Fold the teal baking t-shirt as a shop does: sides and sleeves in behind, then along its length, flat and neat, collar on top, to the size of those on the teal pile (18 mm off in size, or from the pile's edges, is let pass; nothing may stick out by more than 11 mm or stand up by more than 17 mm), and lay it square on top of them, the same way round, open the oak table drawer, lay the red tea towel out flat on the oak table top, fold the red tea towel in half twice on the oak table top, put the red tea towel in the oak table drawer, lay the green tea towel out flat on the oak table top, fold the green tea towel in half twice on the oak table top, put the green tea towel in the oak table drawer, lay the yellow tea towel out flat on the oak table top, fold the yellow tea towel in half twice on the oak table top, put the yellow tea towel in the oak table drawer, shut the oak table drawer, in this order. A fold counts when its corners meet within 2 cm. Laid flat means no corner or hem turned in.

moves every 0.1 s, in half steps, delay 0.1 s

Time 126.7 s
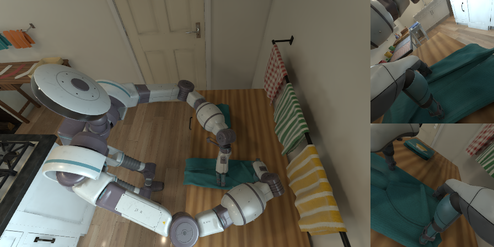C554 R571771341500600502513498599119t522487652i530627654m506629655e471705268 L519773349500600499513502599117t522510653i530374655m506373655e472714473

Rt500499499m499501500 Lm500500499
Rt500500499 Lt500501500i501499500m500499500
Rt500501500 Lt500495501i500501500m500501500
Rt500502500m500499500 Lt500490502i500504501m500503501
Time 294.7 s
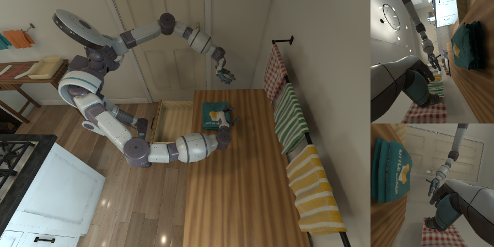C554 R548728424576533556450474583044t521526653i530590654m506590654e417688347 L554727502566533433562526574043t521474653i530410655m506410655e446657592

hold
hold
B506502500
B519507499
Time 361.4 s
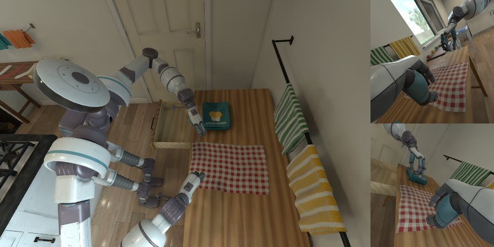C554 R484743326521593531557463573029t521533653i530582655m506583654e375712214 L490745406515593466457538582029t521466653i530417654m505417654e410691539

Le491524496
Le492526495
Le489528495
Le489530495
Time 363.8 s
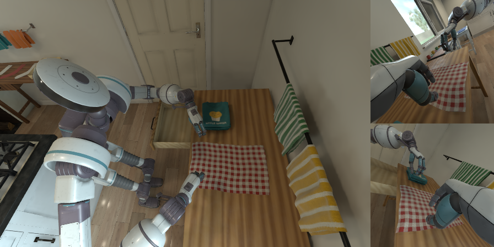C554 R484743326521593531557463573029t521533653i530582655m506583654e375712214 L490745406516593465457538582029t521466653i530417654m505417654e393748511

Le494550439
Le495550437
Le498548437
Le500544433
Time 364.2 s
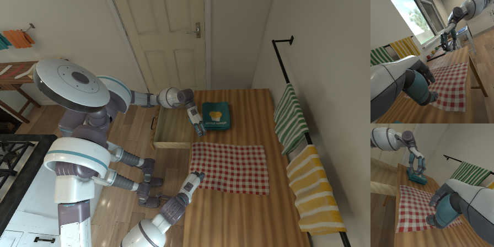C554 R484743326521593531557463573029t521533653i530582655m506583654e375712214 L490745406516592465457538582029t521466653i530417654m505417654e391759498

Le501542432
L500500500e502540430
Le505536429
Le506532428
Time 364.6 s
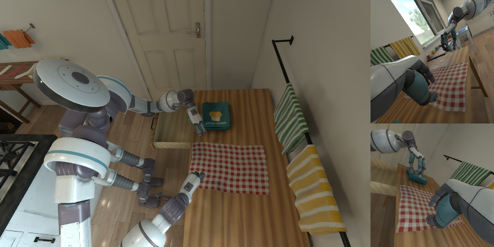C554 R484743326521593531557463573029t521533653i530582655m506583654e375712214 L490745406516592465457538582029t521466653i530417654m505417654e390769483

Le507530426
R503500499t500499500i500501500m500501500 L504500498501498503500t500501500m500499500e511524435
R511498502499504502500e504526512 L510498495502494504500e515512462
R516496501496510502500e504548524 L518496495503490502500
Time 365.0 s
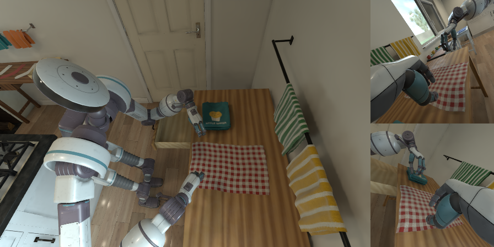C554 R484743326521593531557463573029t521533653i530583655m506583654e375712214 L490745406516592465457538582029t521466653i530417654m505417654e391775468

R518494505497510501500e504574538 L519494493503488502500
R521490509497510501500e504612567 L519492493503488502500
R521494501496512502500e502642596 L519492493504490500500
R522496495496516502500e505642615 L522492492504488500500i500499500
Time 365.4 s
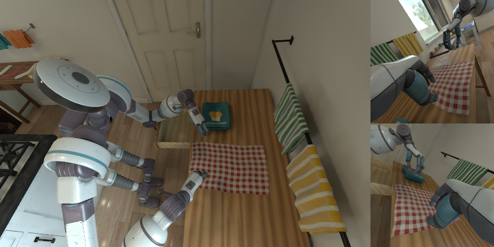C554 R488742327522593528562464570031t521532653i530583655m506584654e376729223 L494744405516594469449535579030t521467653i530417654m505416654e395776465

R527498496493518503500e519632626 L528492490505482503500
R532494499492520505500e537616635 L534492488505480503500
R535494501492522505500i500501500m500501500e548602643 L536492488506478502500t500501500m500499500
R541496503491526503500e556588650 L540494485508476503500
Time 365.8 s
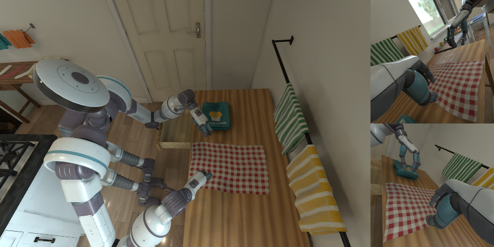C554 R494740325523595522573469561031t521532653i530583655m506584654e382762257 L501742403518595475438531573031t521467653i530416654m505416654e402775461

R543494504490528505500e563570650 L543494485508474505500e539502451
R546494503490530508500t500499500e568550646 L544496483507472507500e540502442
R547498504494530510500e566536638 L545500482507470507500
R549502505494530510500e564522627 L547502483507470507500e538498444
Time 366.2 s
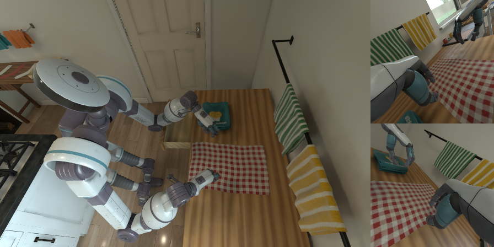C554 R502740325522597514584474548032t521532653i530584655m506585654e392772281 L508741400518597483426525562032t521468653i530416654m505416654e409775453

R549502505494528510500e560512617 L547504483505472508500e537502412
R550504504494528510500e557504608 L546504480505472508500e533500393
R548506503495526508500e547496590 L541506481505478508500e526496407
R531502503497516505500e529494552 L524502489502488504500e515496450
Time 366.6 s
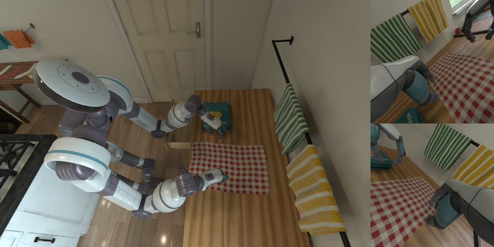C554 R512741326516598508594483529032t521532653i530584655m506585654e404776306 L518742397515598490413518545032t521468653i530416654m505416654e416775436

R511500502e509498515
hold
hold
hold
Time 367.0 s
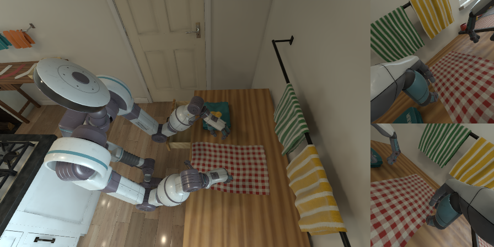C554 R515741326514599505596485523032t521532653i530584655m506585654e408775313 L521742396513599491410516541032t521468653i530416654m505416654e418775429

hold
R490490501499496497500t500499500i500501500m500501500 L491490506499506497500t501501500i500499500m500499500
R478478500499488494500 L479476510499514494500e503498540
R463466498501478491500e488498445 L466460516498522492500e505494565
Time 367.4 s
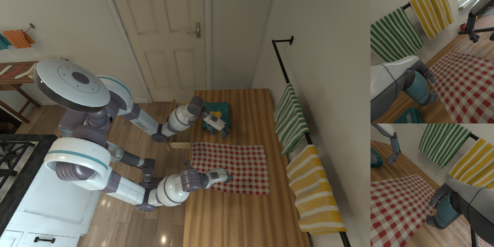C554 R515741326515599505596484524033t521531653i530585655m506585654e408775313 L521742396514599491411516542032t521468653i530416654m505415654e418775430

R457458496503472488500e484492407 L461452520497528491500e506490583
R461458494503468488500e485488405 L464452515495530490500e508486588
R470462495505468489500e493488436 L474456512492530490500e507486566
R481464497509468489500e500492467 L482462510489530491500
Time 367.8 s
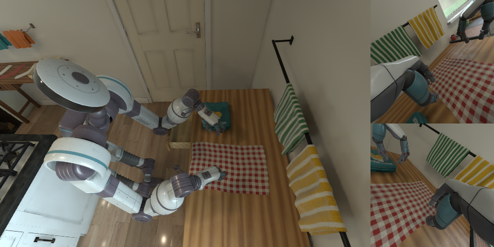C554 R507732326522597509588477542034t521531653i530585655m506585654e405774297 L513732400519597486422524558034t522469653i530415654m505415654e419773447

R487466499514470490500e504494483 L487464509487530491500
R489468498514470490500e506496490 L491466506484530492500
R491468496514470490500 L492468505484530492500
R492470497514470490500 L494472506484530492500
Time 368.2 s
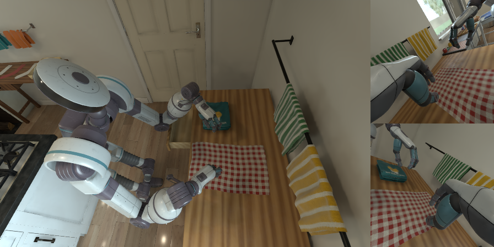C554 R503724326527594521574466558034t521531653i530585655m506585654e405772292 L510724401522594473438535571034t522469653i530415654m505415654e421771452

R495472497514470490500 L496472507487528491500
R498476496514470490500 L497474505487528491500
R498478496514472490500 L498476503487528491500
R499482497511474490500 L499482502485526493500
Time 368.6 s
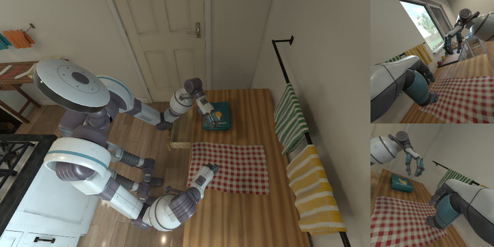C554 R502717326528588538554453570034t521531653i530585655m506585654e408770290 L508717401521588458460547578034t522469653i530415654m505415654e424769453

R501484498510476492500 L501488503487524494500
R501490498508482495500 L502492501492518495500
R500494500505488496500 L502494501495512497500
R500496500
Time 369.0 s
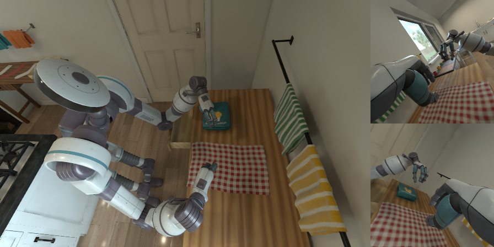C554 R502714326527584547541446574034t521531653i530585655m506585654e411769290 L509714401518584448474555579034t522469653i530415654m505415654e426769453

hold
hold
hold
hold
Le493494533
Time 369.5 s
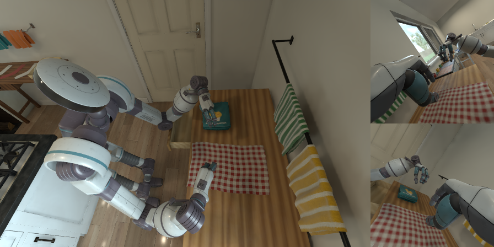C554 R502714326526583549538445574034t521531653i530585655m506585654e411769290 L508714401517583447476556580034t522469653i530415654m505415654e427768452

Le485486571
Le483480589
Le483476589
Le483472589
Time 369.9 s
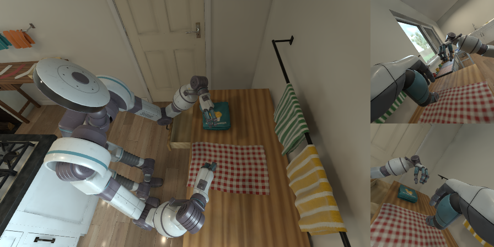C554 R502714326526583549538445574034t521531653i530585655m506585654e411769290 L508714401517584448476555580034t522469653i530415654m505415654e425766465

Le484466587
L500500500e486462584
Le487458582
Le487454580
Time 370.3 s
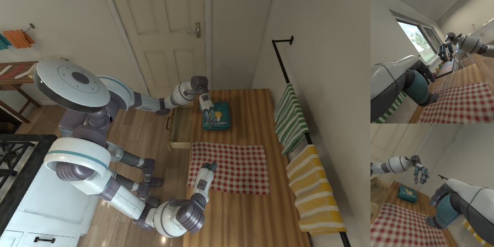C554 R502714326526583549538445574034t521531653i530585655m506585654e411769290 L508714401516584448476555580034t522469653i530415654m505415654e422758484

Le489452576
Le490448572
L500500500e492444568
L500498500e493440567
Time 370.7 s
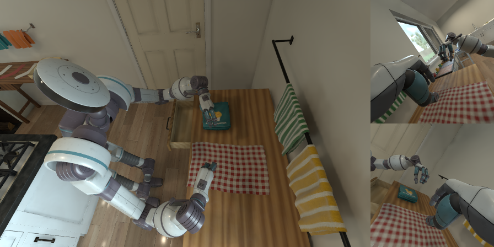C554 R502714326526583549538445574034t521531653i530585655m506585654e411769290 L508714401516584448476555580034t522469653i530415654m505415654e420747500

Le495440563
Le496438557
Le497436553
Le497436548
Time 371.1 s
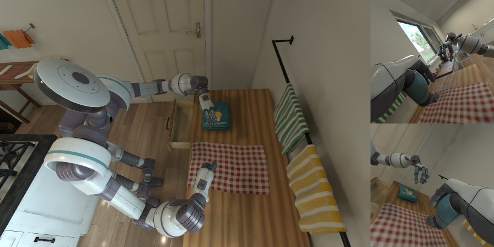C554 R502714326526583549538445574034t521531653i530585655m506585654e411769290 L508714401516584447476555580034t522469653i530415654m505415654e420734514

Le500436545
L500500500e500436540
Le502438534
Le502440530
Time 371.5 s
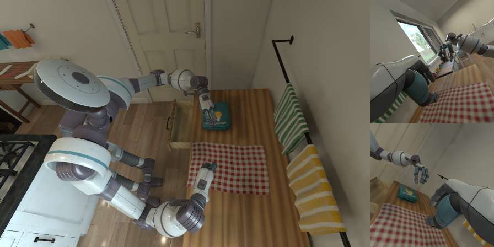C554 R502714326526583549538445574034t521531653i530585655m506585654e411769290 L508714401516583447476555580034t522469653i530415654m505415654e420720524

L500500500e503442528
Le504444524
Le503448521
Le504450517
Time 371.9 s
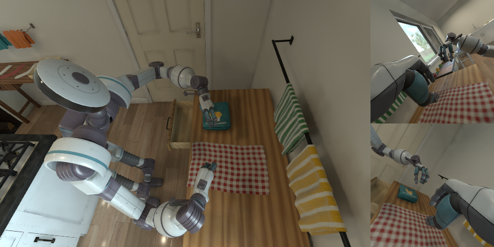C554 R502714326526583548538445574034t521531653i530585655m506585654e411769290 L508714401516583447476555580034t522469653i530415654m505415654e421704531

Le505452515
Le504456512
Le503466509
hold
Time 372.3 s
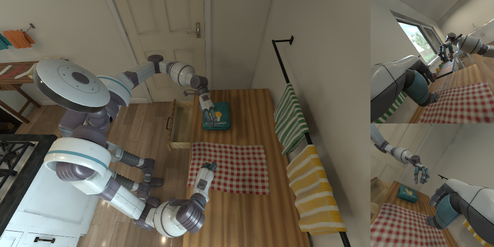C554 R502714326526583549538445574034t521531653i530585655m506585654e411769290 L508714401517583447476555580034t522469653i530415654m505415654e421695534

hold
hold
hold
Re484494466
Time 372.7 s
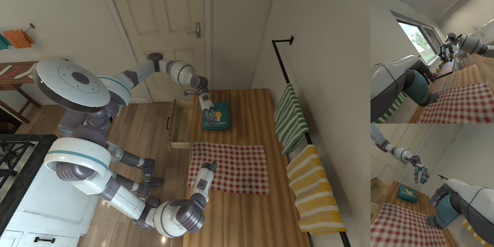C554 R502714326526583549538445574034t521531653i530585655m506585654e411769290 L508714401516583447476556579034t522469653i530415654m505415654e421695534

Re472486429
Re467480415
R498502499e467476415
Re467472415
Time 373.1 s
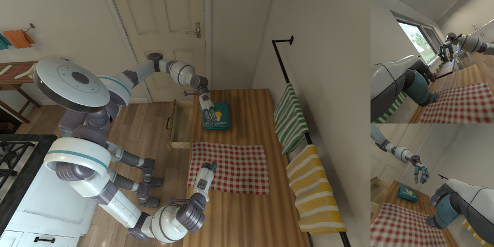C554 R502714326526584548538445574034t521531653i530585655m506585654e407766278 L508714401516583447476556579034t522469653i530415654m505415654e421695534

Re469468418
R500500500503500499500e470464421
R498500499e472458422
Re473454423
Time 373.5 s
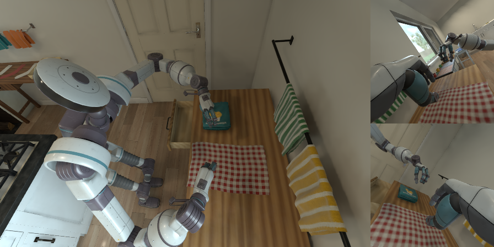C554 R502714326526584548538445574034t521531653i530585655m506585654e401759260 L508714401516583447476556579034t522469653i530415654m505415654e421695534

Re476450427
Re478446431
Re481444433
Re483442437
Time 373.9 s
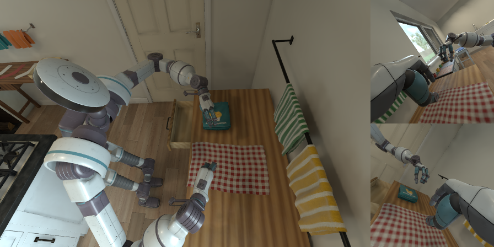C554 R502714326526584548538445574034t521531653i530585655m506585654e396748244 L508714401516583447476556579034t522469653i530415654m505415654e421695534

R500500500e486438441
Re486436444
Re489436447
R500502500e490436453
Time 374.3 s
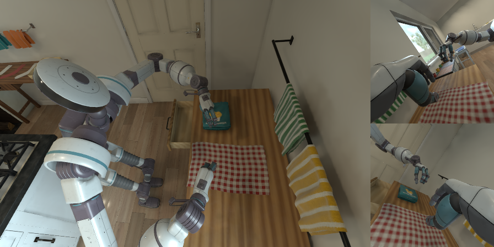C554 R502714326526583548538445574034t521531653i530585655m506585654e392731227 L508714401516583447476556579034t522469653i530415654m505415654e421695534

Re492434457
R500500500502500501500e494436461
Re497438465
Re496440469
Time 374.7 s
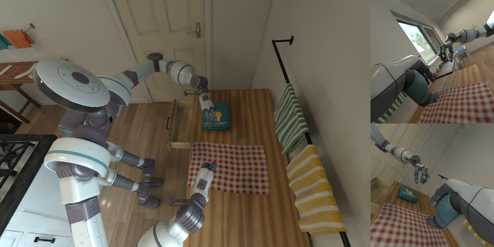C554 R502714326526583549539445574034t521531653i530585655m506585654e391720221 L508714401516583447476556579034t522469653i530415654m505415654e421695534

R498500499e497442472
Re499444476
Re500448478
Re502450482
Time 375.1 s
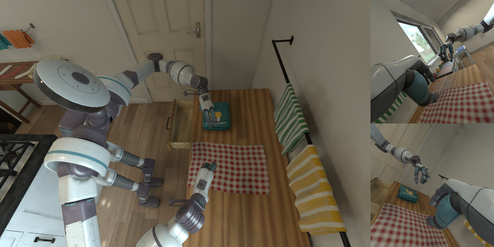C554 R501714326526583549538445574034t521531653i530585655m506585654e391707214 L508714401516583447476556579034t522469653i530415654m505415654e421695534

Re503452485
R500500500e503456488
Re502462489
hold
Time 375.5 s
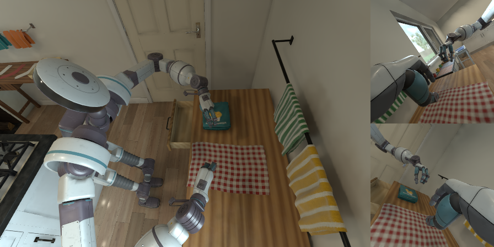C554 R501714326526583549538445574034t521531653i530585655m506585654e391697211 L508714401516583447476556579034t522469653i530415654m505415654e421695534

hold
hold
hold
R507502500506504499500 L508500498494496501500
R514502500513508499500 L517502499487492501500
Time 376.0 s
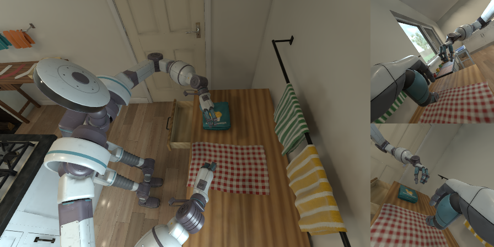C554 R501714326526583549538444574034t521531653i530585655m506585654e391695210 L508714401516583447476556579034t522469653i530415654m505415654e421695534

R523504498522514500500 L525506497478486500500
R530506498526520500500 L532508494473480502500
R532512499526524500500 L535510494473476504500
R532512499524528499500 L535512494476474504500
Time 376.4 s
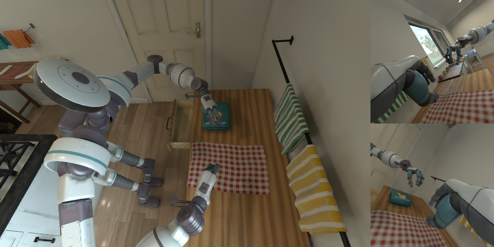C554 R507714326533574558546434559034t521531653i530585655m506586654e389700211 L515714399522574436466567566034t522469653i530415654m505415654e419701533

R533514500521530501500 L536514492480470506500
R532516502518528502500 L534516491482470505500
R524510503513522501500 L525510490488478504500
R514508504506514502500 L516510494493486503500
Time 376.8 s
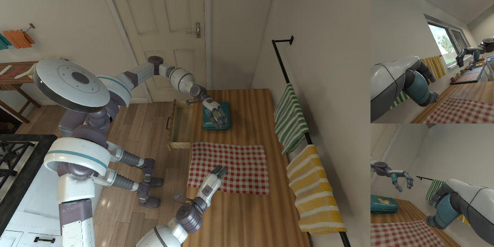C554 R514717326544566561557427538034t521531653i530585655m506586654e390697210 L522717397533566432451573547034t522469653i530415654m505415654e421698533

R509506497503512502500 L513506499494488501500
R508508495503512502500 L510506499496490502500
R508506498503510502500 L510506499496490502500
R510508499503510502500 L513508499498490503500
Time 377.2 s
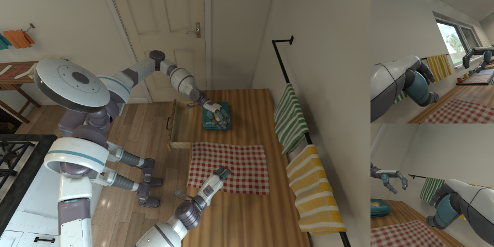C554 R517718326548564560561426530034t521531653i530585655m506586654e395685209 L525718397537563432446574540034t522469653i530415654m505415654e425688534

R517512499504516505500 L519512496498484506500
R526514500503522509500 L529514492499478509500
R532520502501526513500 L533522493500474512500
R531528503497528515500 L531530492505472515500
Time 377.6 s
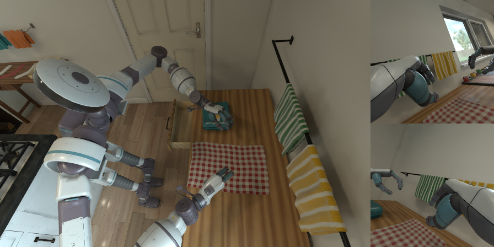C554 R521720326552564556566428521034t521531653i530585655m506586654e399681209 L529720396542564435439573532034t522469653i530415654m505415654e431682532

R525532506493528519500 L526532488510472518500
R515532507490526522500 L518532488513474520500
R507528507489520521500 L509530489516478520500
R502516504492512512500 L502518494511488512500
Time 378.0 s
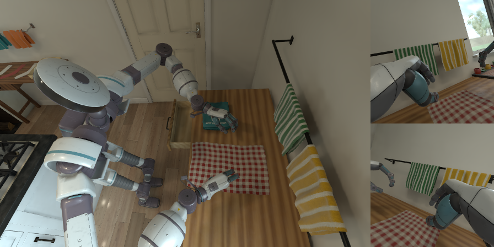C554 R526728327552574542580440507034t521531653i530585655m506585654e412674213 L536728394544573449424561521034t522469653i530415654m505415654e443674526

hold
hold
hold
R500500500
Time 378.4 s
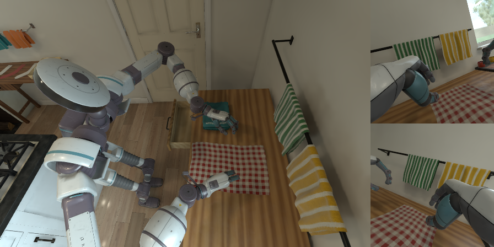C554 R526729327551577539582443506034t521531653i530585655m506586654e413674213 L536730394543577453421558521034t522469653i530415654m505415654e444673525

R500502500499500502500
R502512501495504508500 L502510497506494506500
R503524507488510519500 L503526492515488517500
R505532508484512525500 L504534491521486523500
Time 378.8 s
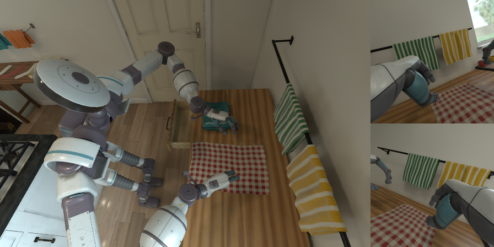C554 R526731327548580536584447505034t521531653i530585655m506586654e417671215 L536732394542579456418554520034t522469653i530415654m505415654e448671523

R506536506479512529500 L504538491524488525500e553452458
R506536506479510529500 L504536491526490526500
R505534508479508529500 L504534491526492526500
R503534507478506531500 L501536491526494526500
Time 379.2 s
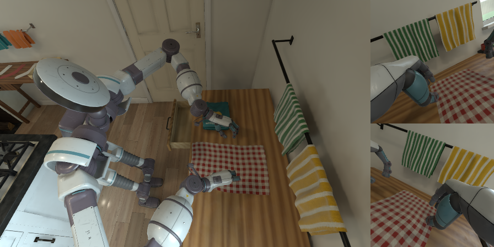C554 R527738328535591523593463504034t521531653i530585655m506586654e426666219 L536739392531591472410538520034t522469653i530415654m505415654e456664516

R503532507478502531500 L503534492526496526500e551450443
R504530505480502528500e557456544 L503530492524498525500
R505526503484502525500e549464541 L504524493521500523500
R505518503487500520500e538476534 L504518493517500518500
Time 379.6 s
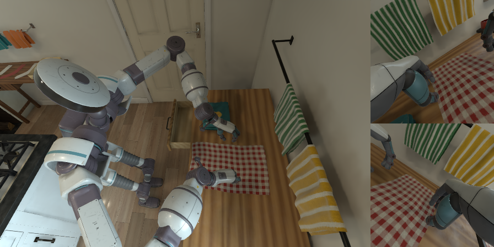C554 R527747328515599508599485505034t521531653i530585655m506586654e438658228 L536748392514598489404516522034t522469653i530415654m505415654e466655505

R502514504490500515500e529484526 L500514496513498513500
R501510503495500508500e518490516 L499510497507498507500
L500502500503500502500
L500498500
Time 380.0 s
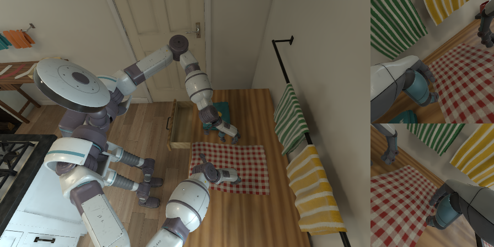C554 R527750329503600501600497505034t521531653i530585655m506586654e444654233 L536751391503600499403504523034t522469653i530415654m505415654e471650498

hold
Lt500501500
R500506500500502500500 L500506500500498500500
R503516499500504500500 L502516501i500499500m500499500
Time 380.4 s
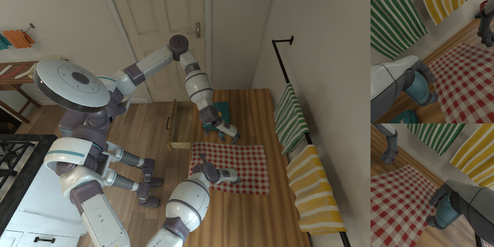C554 R527750329503600501600497505034t521531653i530585655m506586654e444654233 L536751391504600499403504523034t522469653i530415654m505415654e471650497

R503528499500504500500t501499500i500501500m500501500 L502528501500496500500
R503536499499506502500 L499538502500492500500t500502500i500498500m500498500
R504540498499508502500t500498500i500502500m500502500 L499542502500492500500
R504542498500508500500t500499500i500501500m500501500e514520511 L499544502500492500500e510524485
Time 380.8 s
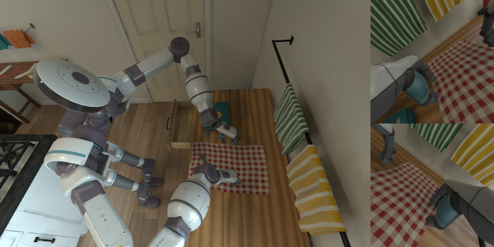C554 R527756328502600500600498501036t522530653i530586655m506586654e447659235 L536757392503600499402503518037t521470653i530414654m505413654e473656496

R504542498500508500500t500498500i500502500m500502500 L500544500500492500500t500501500i500499500m500499500
R504540498500508500500t500499500i499500500m501500500 L499542502499492502500t500502500i500498500m500499500
R503540499500508500500t500498500i500502500m500502500 L501542503500492500500m500499500
R503534499500508500500t500499500i500501500m500501500 L499534502500494500500m500499500
